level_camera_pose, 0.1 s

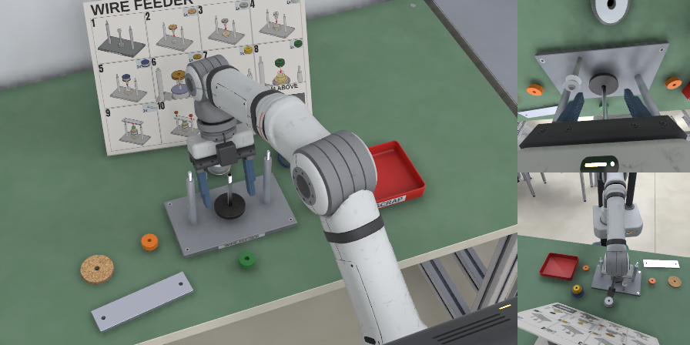R -31 1186 955, 15 91 -39, 94 0 35, 73. Camera 2099, 1 76 65, 100 -2 0
R492796489515591461594500535073

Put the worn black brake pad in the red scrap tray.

R492801489515591461594500535073
